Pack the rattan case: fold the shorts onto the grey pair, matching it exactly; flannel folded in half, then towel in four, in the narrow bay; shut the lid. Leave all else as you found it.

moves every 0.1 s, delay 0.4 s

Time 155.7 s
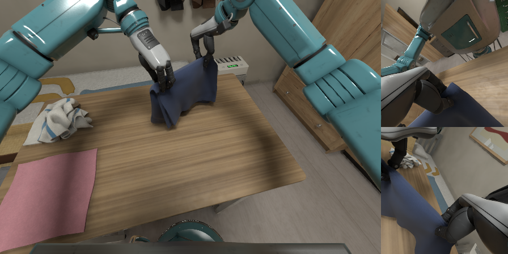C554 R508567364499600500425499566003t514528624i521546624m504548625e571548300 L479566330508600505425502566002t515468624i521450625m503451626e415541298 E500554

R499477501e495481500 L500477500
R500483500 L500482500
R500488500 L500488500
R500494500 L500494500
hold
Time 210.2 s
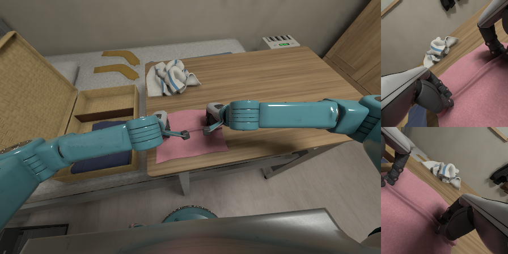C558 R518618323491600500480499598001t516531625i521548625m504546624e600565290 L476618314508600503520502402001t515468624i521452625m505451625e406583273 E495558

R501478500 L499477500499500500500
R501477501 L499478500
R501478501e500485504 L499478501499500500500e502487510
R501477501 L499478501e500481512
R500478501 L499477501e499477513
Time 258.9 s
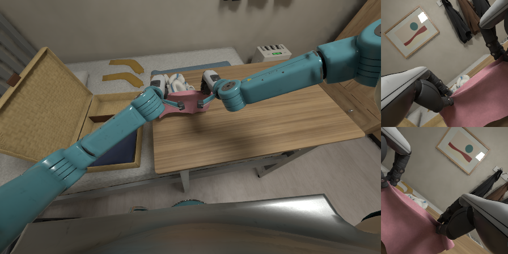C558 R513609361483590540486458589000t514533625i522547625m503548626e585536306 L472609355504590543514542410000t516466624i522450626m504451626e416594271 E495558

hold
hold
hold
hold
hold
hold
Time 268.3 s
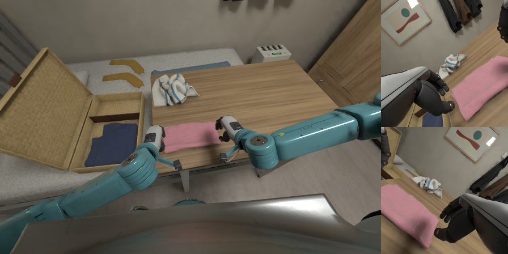C558 R528626318485596524485473595026t515526624i521567625m504567625e607558290 L472626308506596527515526405025t515473624i521433625m504434625e407605242 E495558

R486498504499487495500 L476500502498501502500
R485498504499485494500e490486511 L474500501498501502500
R484498504499484493500e488485512 L473500501498501503500
R483499505499484493500e487485512 L474500501498501503500
R482499504500484494500e486486512 L475500502498501503500
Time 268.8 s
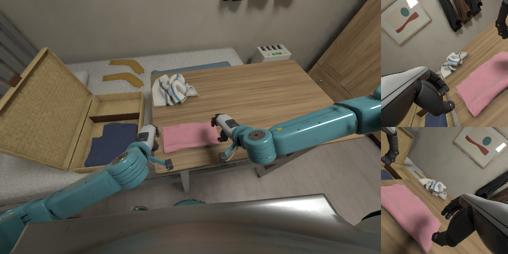C558 R525625319488597522471475592048t515515624i521579625m504579625e605556292 L465626309504596526514525404025t515473624i521433625m504434625e402602242 E495558

R483499503500484494500 L477500501498502502500
R482500502499484494500 L478500501499502502500
R482500503499484494500 L479500500499501502500
R481500502499484495500 L480502499499500502500
R481500501499484497500 L482503499499500501500
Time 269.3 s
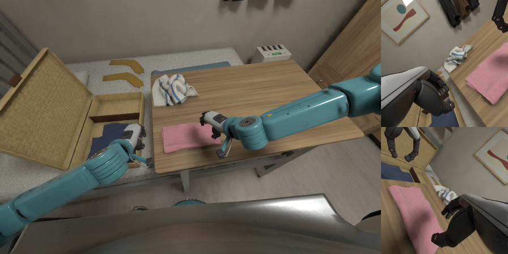C558 R516625321494598519443481580050t515514624i521579625m504579625e599548298 L451626309500597522511522403025t515473624i521433625m504434625e390594239 E495558

R481501501498484498500e481485509 L482505498499500500500
R480502502498483498500 L483507496
R479502502499483498500 L484510494499500500500
R479502502499483498500 L484511493499500500500
R479504502498483497500 L485512492
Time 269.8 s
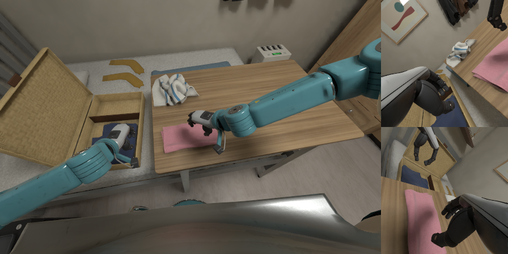C558 R507625321497599516421488560050t515514624i521579625m504579625e590542303 L440626309498598521509521403025t515473624i521433625m504434625e382587235 E495558

R478505502498483497500 L485512492
R478505501499483498500 L485514492499500500500
R479506501499483498500 L485515491
R480507501498484498500 L486515491
R480508502498484498500 L486514491499500500500
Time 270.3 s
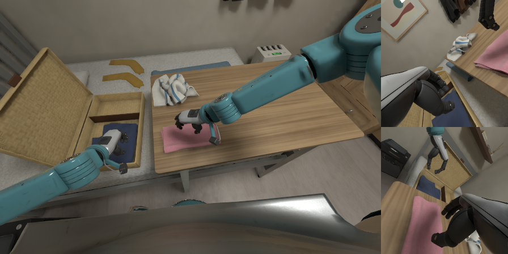C558 R496626322498599512406494533050t515514624i521579625m504579625e577534308 L432632305498598519509519402025t515473624i521433625m504434625e376580230 E495558

R480512502499484498500 L485515491
R481516501499484498500 L484515491
R484522499499487499500 L486514491
R487525499499490500500 L489511493
R492522499499493500500e490523499 L492508495
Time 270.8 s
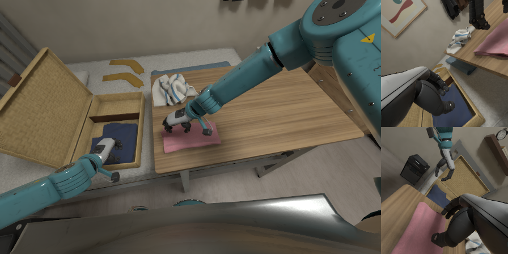C558 R485630323498600509400498504050t515514624i521579625m504579625e558529310 L425639301498598518509518402025t515473624i521433625m504434625e373575225 E495558

R494515499500496500500e496517499 L495506497
R497507500500498500500
hold
L500500500
hold
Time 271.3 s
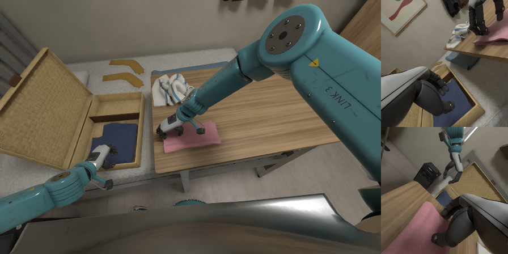C558 R478641323498600506401499485050t515514624i521579625m504579625e544537309 L419645297498598518509518402025t515473624i521433625m504434625e371571221 E495558

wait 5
R499504501498500500500
R498507501496501500500
R498509500496501500500e498511499
R499508501496500499500e500511499
hold
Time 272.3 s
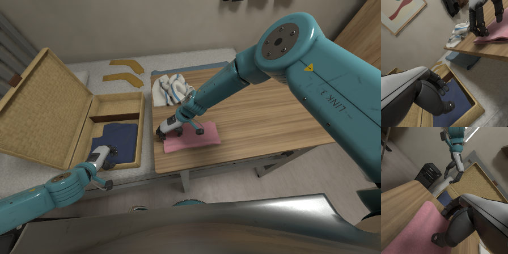C558 R478642323498600506401499483050t515514624i521579625m504579625e544539309 L418646297498598518509518402025t515473624i521433625m504434625e371571221 E495558

R500502500
hold
hold
hold
R500501500
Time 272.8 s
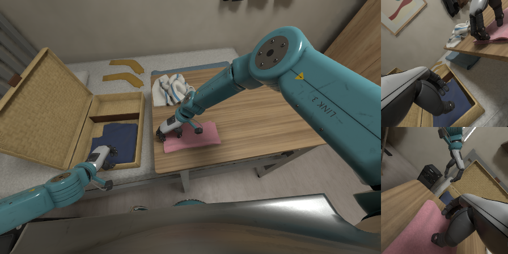C558 R477645323499600500401499484050t515514624i521579625m504579625e542544308 L418646297498598518509518402025t515473624i521433625m504434625e371571221 E495558

R500502500
R500503500
R500503500
R500503500
hold
R500503500
hold
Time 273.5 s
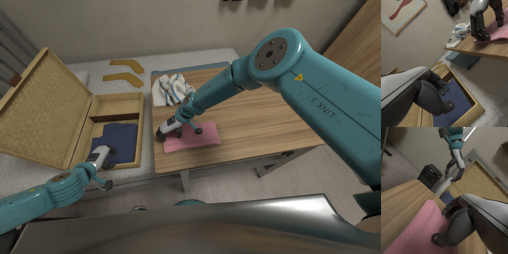C558 R477646323499600500401499484050t515514624i521579625m504579625e542545308 L418646297498598518509518402025t515473624i521433625m504434625e371571221 E495558

hold
Ri500500501
hold
Rm500501501
Rt500501500i500501500
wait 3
R501503500500500501500t500502501
hold
Rm500502500
R500504500i500501500
hold
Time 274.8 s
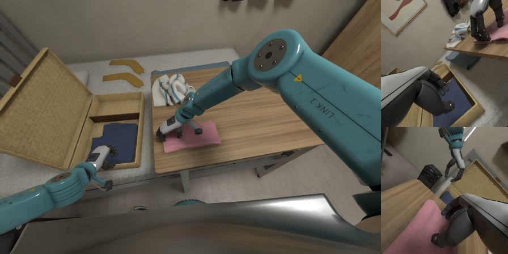C558 R477646323499600500401499484050t515514624i521579626m504579625e542545308 L418646297498598518509518402025t515473624i521433625m504434625e371571221 E495558

Rt500501499
hold
Ri500501499
Rt500503500i500498500m500498500
R500503500t500505500i500495500m500495500
hold
Ri500495500m500495500
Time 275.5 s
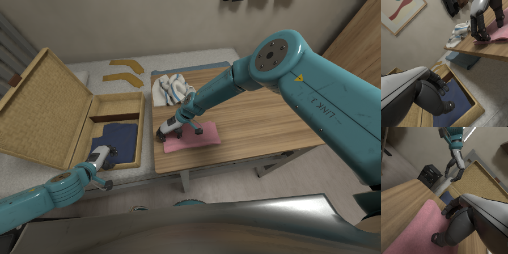C558 R477646323498600500401498484050t515514624i521579626m504580625e543545308 L418646297498598518509518402025t515473624i521433625m504434625e371571221 E495558

Rt500505500i500495500m500495500
Ri500495500
Ri500495500m500495500
Rt500505500i500495500m500495500
Rt500505500i500495500
Rt500505500i500494500m500495500
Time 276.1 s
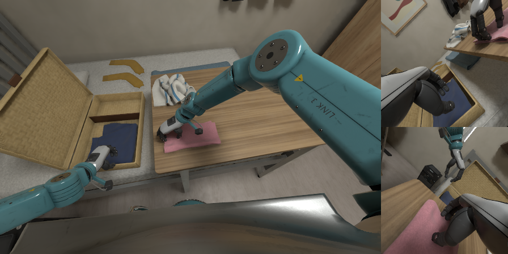C558 R477646323498600500401498484043t515516624i521574625m504574625e543545308 L418646297498598518509518402025t515473624i521433625m504434625e371571221 E495558

Rt500506500i500494500m500496500
Rt500506500i500494500m500496501
R500503500t500507500i500494500m500496501
Rt500507500i500494500m500495500
Rt501507500i500493500m500494500
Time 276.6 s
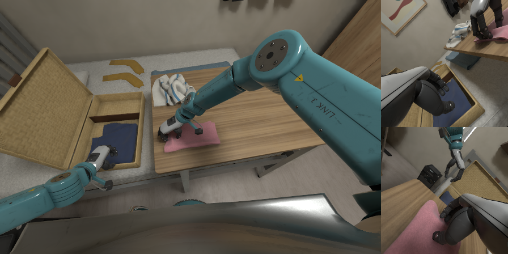C558 R477646323498600500401498484034t515519625i521568626m504568625e543545309 L418646297498598518509518402025t515473624i521433625m504434625e371571221 E495558

Rt501508499i500493499m500494499
Rt501508499i500492499m500495500
Rt500508499i500493499m500495500
Rt500502499i500494499m500495500
R501503500i500493499m500495500
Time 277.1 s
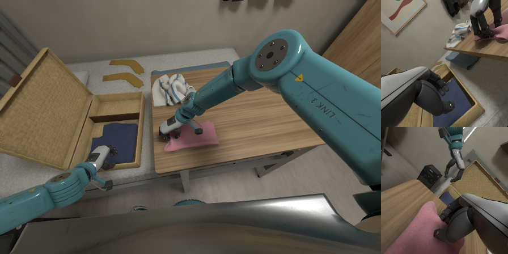C558 R477646323498600500401498484021t515525625i521560626m504561625e543545308 L418646297498598518509518402025t515473624i521433625m504434625e371571221 E495558

Ri500499500m500494500
Rm500494500
Rt501503500i500500499m500494499
Rt501511498i499493497m500497498
Rt503526493i498484493m500493495
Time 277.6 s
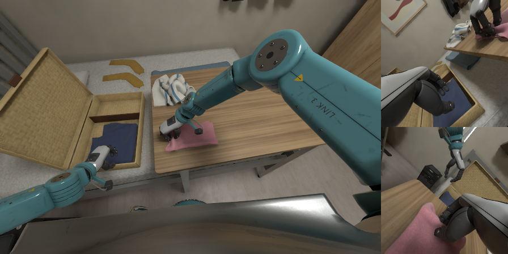C558 R477646323498600500401498484012t514527625i521552626m504554626e543545309 L418646297498598518509518402025t515473624i521433625m504434625e371571221 E495558

Rt505538485i497477488m501489493
Rt506541482i497476486m501488493
Ri496477487
hold
R500503500m501487493
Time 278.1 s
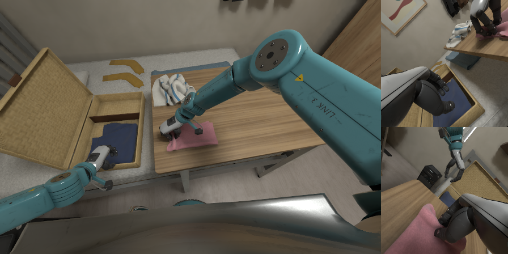C558 R477646323498600500401498484007t514527625i521547624m504549625e543545309 L418646297498598518509518402025t515473624i521433625m504434625e371571221 E495558

R500504500t505540482
hold
Rm502487493
hold
hold
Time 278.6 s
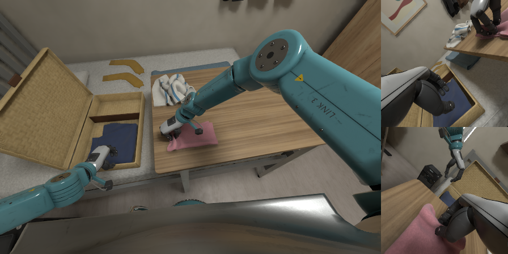C558 R477646323498600500401498484004t514529624i521547625m504549625e543545309 L418646297498598518509518402025t515473624i521433625m504434625e371571221 E495558

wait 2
R500500500
R501496500
R501491500499500500500m501486493e504493501
R501486501e506491502
R502481501t506540482e507486502
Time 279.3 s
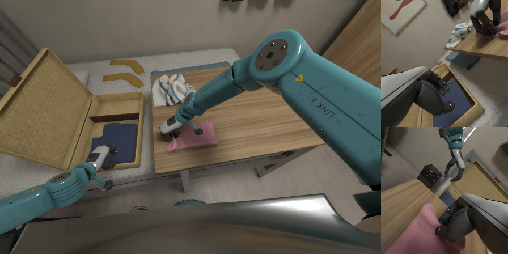C558 R477646323498600500401498484004t514529624i521547625m504549625e543545309 L418646297498598518509518402025t515473624i521433625m504434625e371571221 E495558

R504478501500500499500m501486492e508482502
R505477501t506541482e510482502
R506478501e511485502
R507479502m501485492e512484501
R508479502e512486501
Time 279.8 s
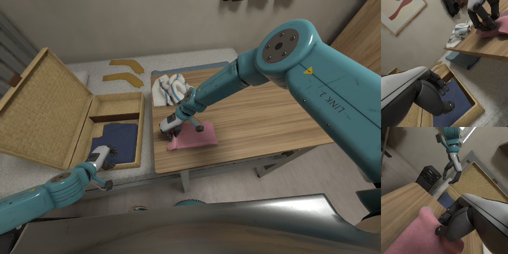C558 R478641323498600500401498484004t514529624i521547625m504549626e545541309 L418646297498598518509518402025t515473624i521433625m504434625e371571221 E495558

R509482501e513487500
R509484502t506541481e512490500
R506488502e510494500
R504492501
hold
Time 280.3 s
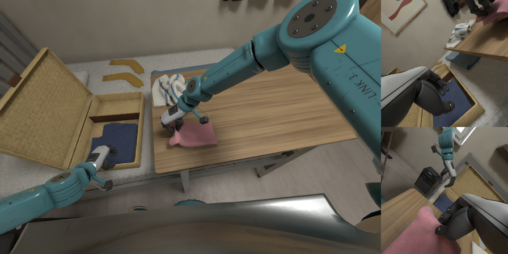C558 R481629324499600500401499484004t514530625i521548625m504549626e551532310 L418646297498598518509518402025t515473624i521433625m504434625e371571221 E495558

R501499500
hold
hold
hold
hold
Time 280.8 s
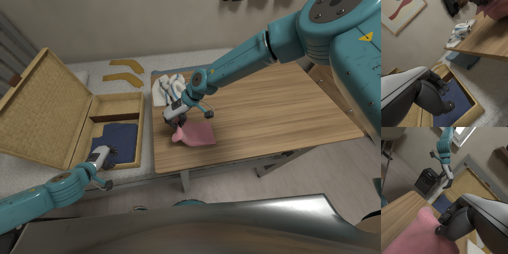C558 R484624324499600500401499484004t514530625i521548625m504549626e556528310 L418646297498598518509518402025t515473624i521433625m504434625e371571221 E495558

R502496500
R505491501501501500500
R509484502502503500500e513486498
R512480502502504500500
R515475502503505501500
R518473502503505501500
R520473502503505500500
R521474503503506500500
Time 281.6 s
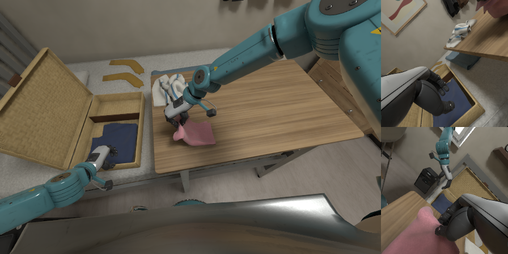C558 R486620325499600501401499486004t514530625i521548625m504549626e559525309 L418646297498598518509518402025t515473624i521433625m504434625e371571221 E495558

R523475503503507500500
R524476503503507501500
R525477503502507501500
R525478504502508501500
R526479504502508501500e525484483
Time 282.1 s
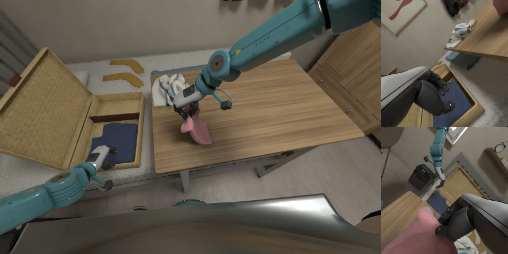C558 R495607326498600507400499495004t514530625i521547625m504549626e568511305 L418646297498598518509518402025t515473624i521433625m504434625e371571221 E495558

R526479504502508501500e532491483
R527481504502508501500e534496483
R528483504502508501500e535499482 L500500500
R530485503502508501500e537503480
R531487503502508501500e537507479
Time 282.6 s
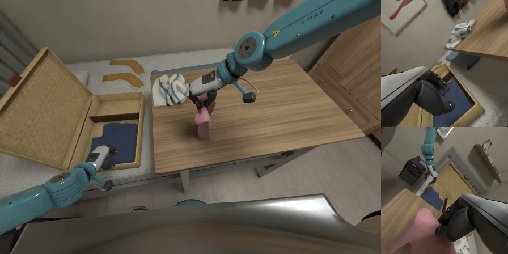C558 R508595328497599512400496509003t513530625i521547625m504549627e581500296 L418646297498598518509518402025t515473624i521433625m504434625e371571221 E495558

R532490504501508500500t507541481e534508479
R532491504501508498500e530509480
R532492503500508497500e528511480
R533493503500507498500e526512479
R534494503500507498500e524513479
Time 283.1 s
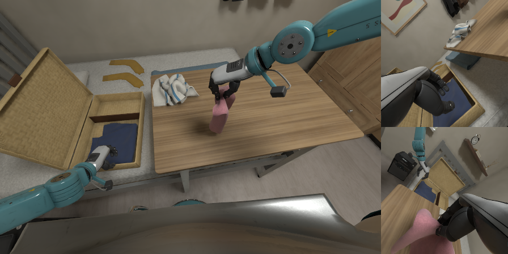C558 R523586330497599516403493523003t512530624i521547625m504549627e600501287 L418646297498598518509518402025t515473624i521433625m504434625e371571221 E495558

R533494503500508498500e525516478
R532494503500508498500e524521479
R532495503500507498500e523527480
R533495503500507498500e521527479
R534496503500507498500e518527480
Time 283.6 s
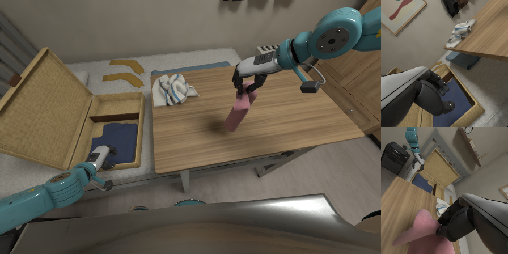C558 R541582332501599517407495536003t512530624i521547624m504549627e615508275 L418646297498598518509518402025t515473624i521433625m504434625e371571221 E495558

R533496502500507498500e515527481
R533497502500507497500e512524483
R533498502500507497500e510523484
R533498502500507498500e509519483
R531499501500506498500e507516486
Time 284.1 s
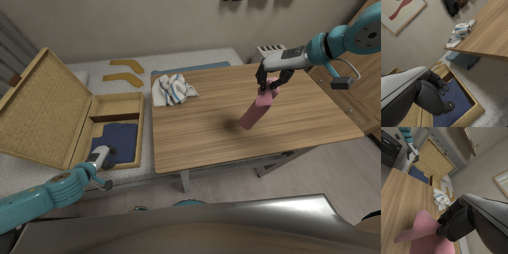C558 R558580333506598517412497548003t511530624i521546624m504549627e626521264 L418646297498598518509518402025t515473624i521433625m504434625e371571221 E495558

R526499501500505498500
R519500501500504499500
R513499501500503499500
R507499501
hold
